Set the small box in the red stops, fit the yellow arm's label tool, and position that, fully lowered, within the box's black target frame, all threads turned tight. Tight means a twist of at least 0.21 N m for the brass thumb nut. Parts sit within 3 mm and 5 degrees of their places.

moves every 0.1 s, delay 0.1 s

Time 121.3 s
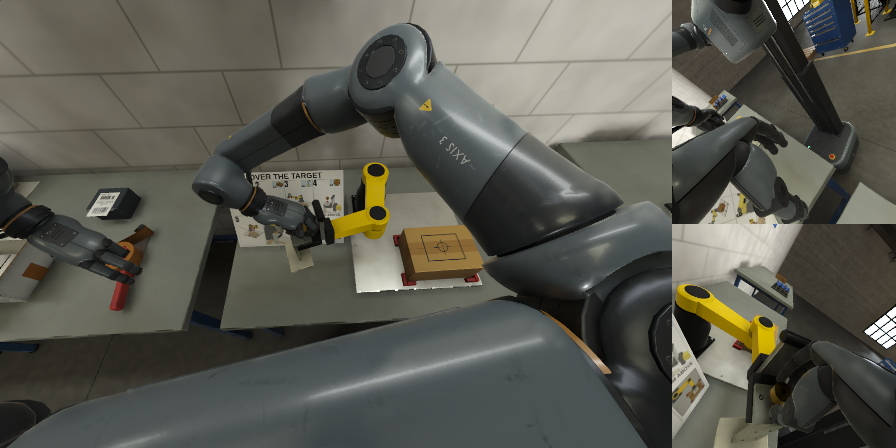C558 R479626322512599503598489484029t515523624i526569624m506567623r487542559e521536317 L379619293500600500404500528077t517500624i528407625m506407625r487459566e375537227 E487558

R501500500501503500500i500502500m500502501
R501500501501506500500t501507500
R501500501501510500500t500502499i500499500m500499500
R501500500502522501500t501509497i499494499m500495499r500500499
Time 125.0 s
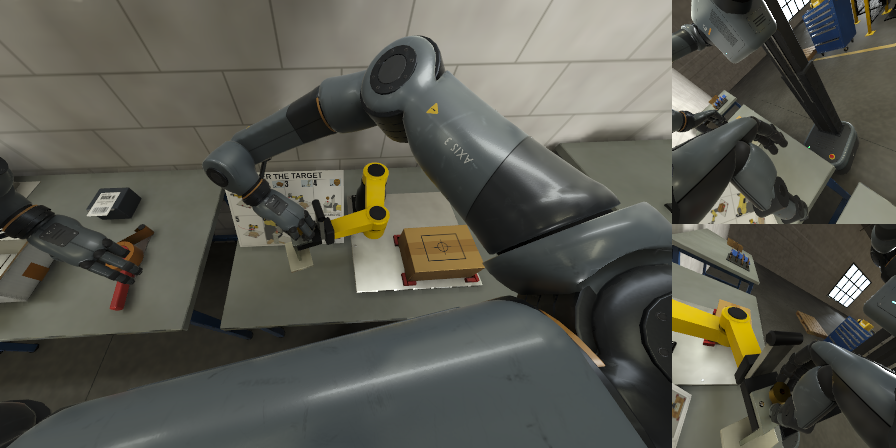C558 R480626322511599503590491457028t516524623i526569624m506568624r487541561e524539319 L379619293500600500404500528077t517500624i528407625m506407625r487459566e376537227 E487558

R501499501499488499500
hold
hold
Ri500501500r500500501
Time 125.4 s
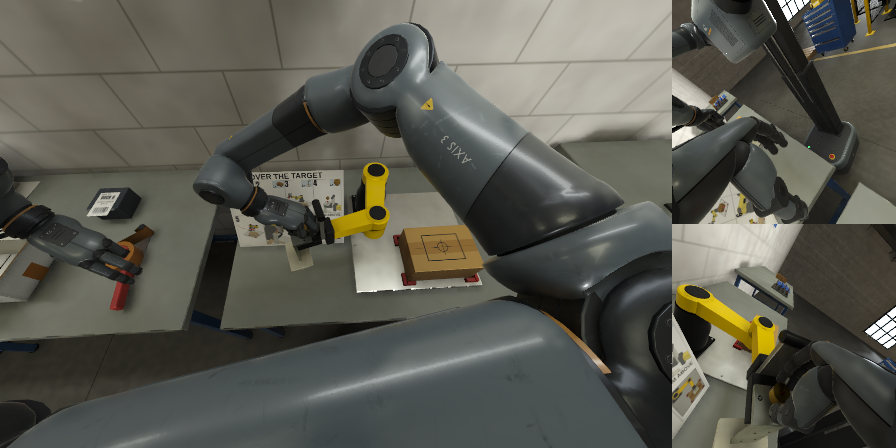C558 R480626322512599503598489484028t516524623i526569624m506568624r487540564e521536318 L379619293500600500404500528077t517500624i528407625m506407625r487459566e375537227 E487558

Rm500501501r500500502
R500500499500501500500t501505500i500496500m500497501r500500503
R500500499500503500500i500496500r500500502
R500500500501506500500i500496500m500495500
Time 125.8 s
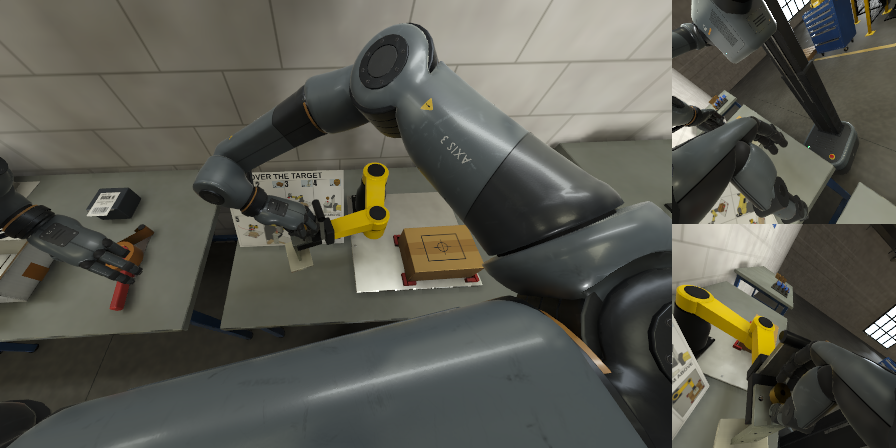C558 R480626322512599503598489483027t516525623i526569624m506569625r487540566e521536318 L379619293500600500404500528077t517500624i528407625m506407625r487459566e376537227 E487558

R500500500501510500500t500499500i500501500m500495500
R500501500503522501500t501507498i500496499m500496498r500500499
R499501500505540502500t502515496i499492498m500494497r500500497
R499501500506552503500t502517496i499490498m500494497
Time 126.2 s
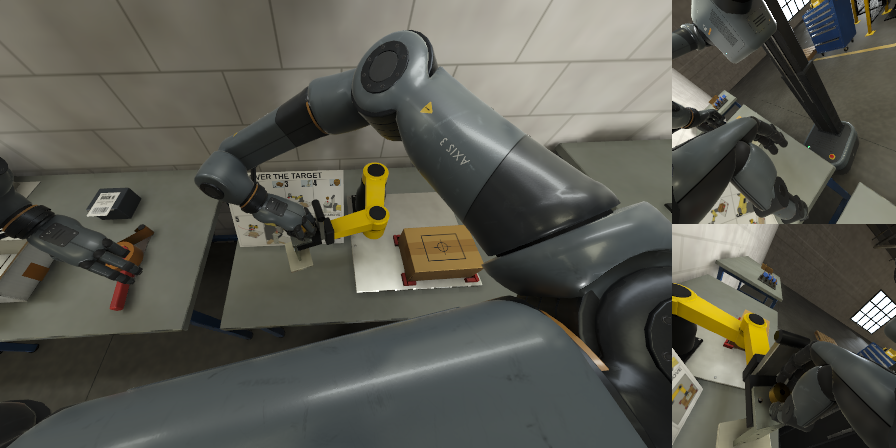C558 R480626322512599504593490465023t517526623i525568625m506564625r487540567e522538319 L379619293500600500404500528077t517500624i528407625m506407625r487459566e375537227 E487558

R499500501506555503500m500496498r500500497e530507512
R500500502506556502500t502516495i499489497m500495498r500500497
R500500501507556502500t503518494i499488496m500494498r500500497
R500500501507556503500t503519494i499487496r500500497
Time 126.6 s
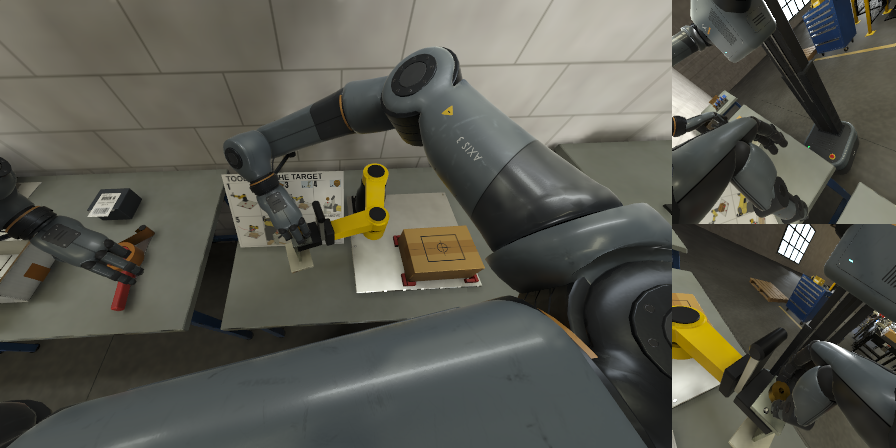C558 R479627322512599503540498409019t516529623i525567625m506563623r487540563e534543323 L379620293500600500404500528077t517500624i528407625m506407625r487459566e375538227 E487558

R500500501507556503500t504519494i499488497r500500497e552490505
R500500502507555503500t504520493i499489497
R500500502507554503500r500501498
R500499501505541503500
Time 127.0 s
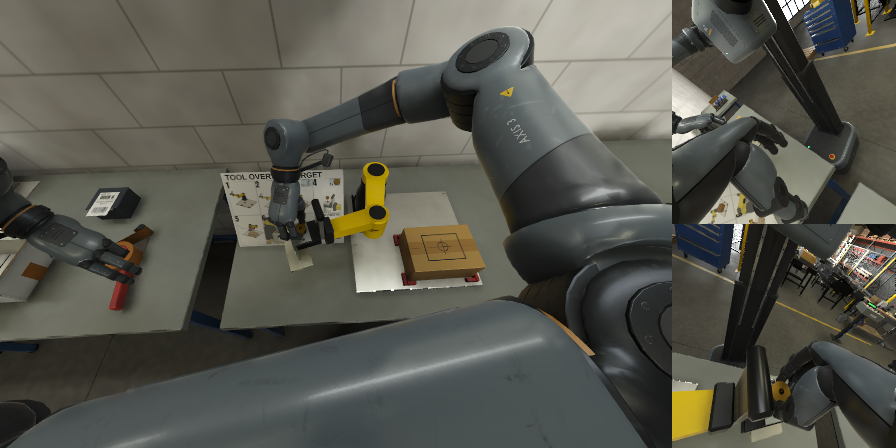C558 R479625323513599503460508409019t515529623i525566624m506562623r487540559e554538326 L379618293500600500404500528077t517500624i528407625m506407625r487459566e375537227 E487558

R500499500503520502500
Rt505520493r500501499
Rt505517495i499491498m500497499
Rt504515496i499492498m500498500r500501499
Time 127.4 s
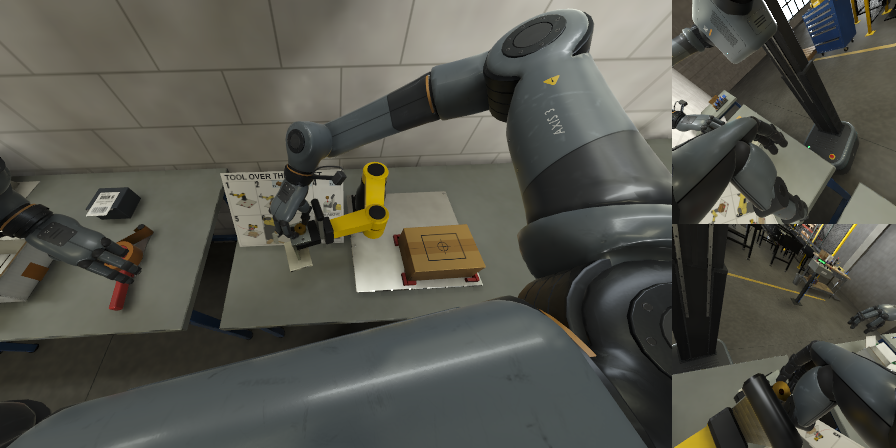C558 R479625323512599503429510430019t515529623i525566624m506562623r487541558e563535325 L378618293500600500404500528077t517500624i528407625m506407625r487459566e375537227 E487558

Rt502508498i500496499m500499500
R500499499500498500500t499500500i500499500m500500499r500499501
R500500499500494499500t499500500i500501500m500501500r500499501
R500500499499489499500t499499500i500501500m500502500
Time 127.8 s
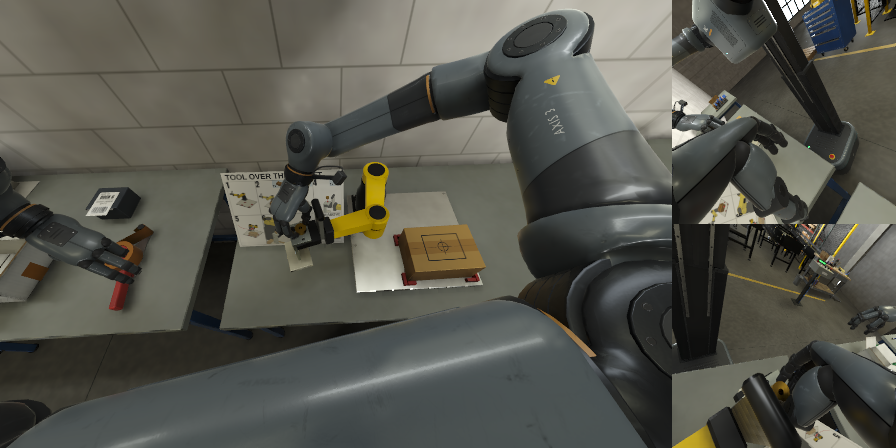C558 R479625323511599503430510430021t516527623i525567624m506562623r487542557e563535325 L379618293500600500404500528077t517500624i528407625m506407625r487459566e375537227 E487558

R500500500498477499500t500499499i500502499m500503500
R500500499495459498500t500498499i500502500m500503500
R500501499494448497500i500502500
R499500498493444497500t500499500e448507497
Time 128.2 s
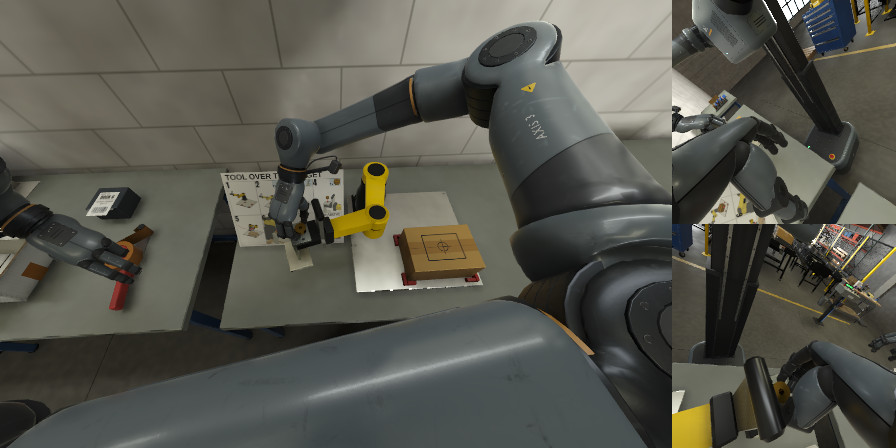C558 R479625323512599504459508409026t515525623i526569624m506565623r487541558e555539326 L378618293500600500404500528077t517500624i528407625m506407625r487459566e375537227 E487558

R499499498493444497500i500499500
R500499498494444497500m500502500r500499503
R501500498494444497500t501500500m500503500r500499505
R502499499494444497500m500503501r500499506
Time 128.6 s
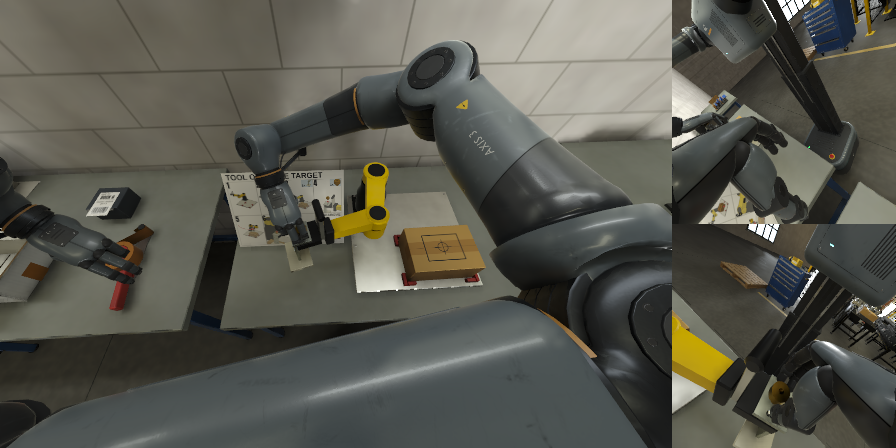C558 R479626322511599503539498408027t515524623i526569624m506566623r487541559e535542323 L379619293500600500404500528077t517500624i528407625m506407625r487459566e376537227 E487558

R502500500494444497500r500500505
R501500500494446498500t501500501
R501499500496459498500r500500502
R501499500499480498500i500501500
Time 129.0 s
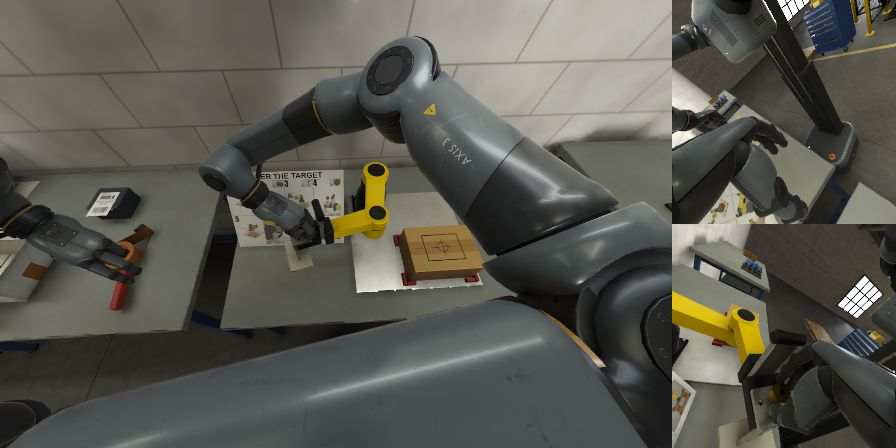C558 R479626322511599503594490467029t516524623i526569624m506569624r487540565e523538319 L379618293500600500404500528077t517500624i528407625m506407625r487459566e376537227 E487558

Rr500500501
hold
hold
hold
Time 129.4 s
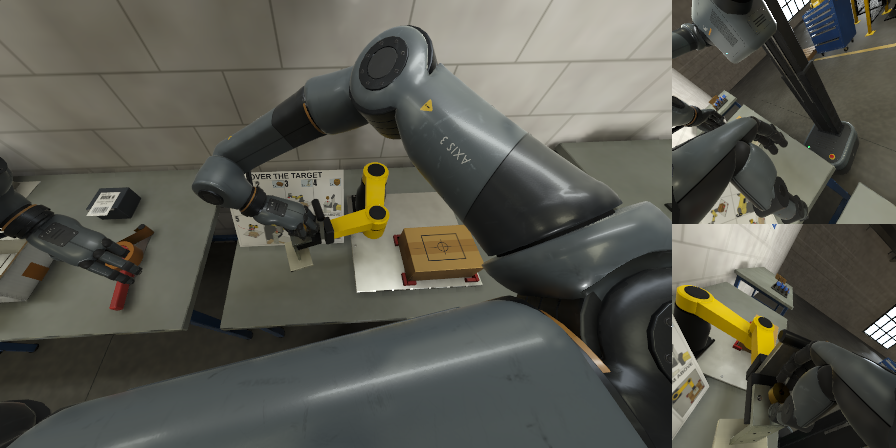C558 R480626322512599504598489484029t517524624i526570624m506570624r487540566e521536318 L379618293500600500404500528077t517500624i528407625m506407625r487459566e375537227 E487558

R500500500500502500500t500504499i500498500m500498500
R500500500500505501500t500506499i500496500m500495500
R500500501501509501500t500506500
R500500501502515501500t500499500i500496500m500495500
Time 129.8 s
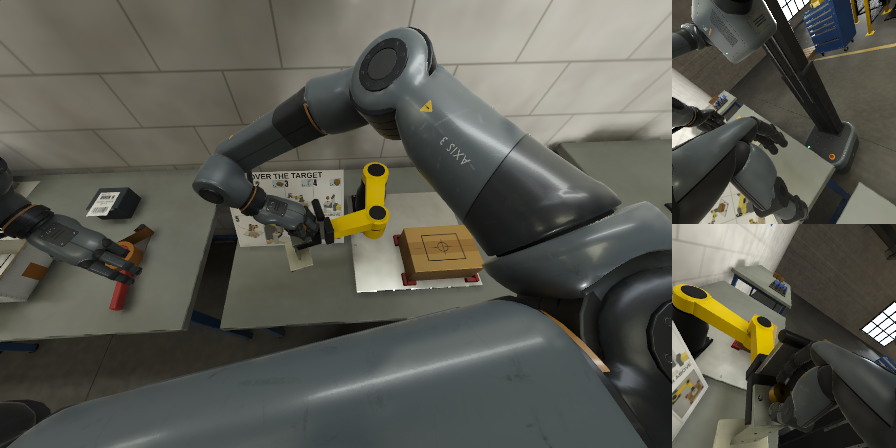C558 R480626322512599503597489480026t517526623i525568624m506567624r487540566e521537318 L379618293500600500404500528077t517500624i528407625m506407625r487459566e376537227 E487558

R500500500504531501500t501500500i500501500m500499500e509508505
R500501500506546502500t502511497i500496499m500495498r500500499
R499501501506554502500t502522493i499491497m500491496r500500497
R499501501506556503500t503527491i499486496m500488495
